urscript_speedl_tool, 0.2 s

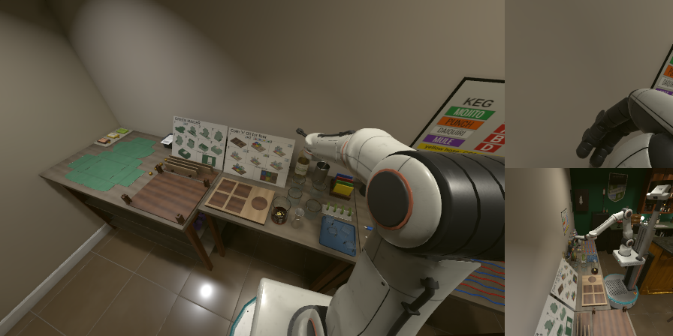R 371 517 638, 19 89 41, 84 -36 40, 40, tips 21 36 176, 34 97 178, 9 97 178, -14 57 94, -30 56 85. Base. Camera 817, 0 69 72, 100 0 0

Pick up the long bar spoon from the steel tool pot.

speedl(in_tool([-0.037, 0.005, 0.014, 0.02, -0.01, -0.03]), a=5)
rq_move(180)
set_thumb([0.000, 0.000, 0.000])
set_index([0.000, 0.000, 0.000])
set_middle([0.000, 0.000, 0.000])
set_ring([0.000, 0.000, 0.000])
set_little([0.000, 0.000, 0.000])
set_base([0.000, 0.000, 0.00])
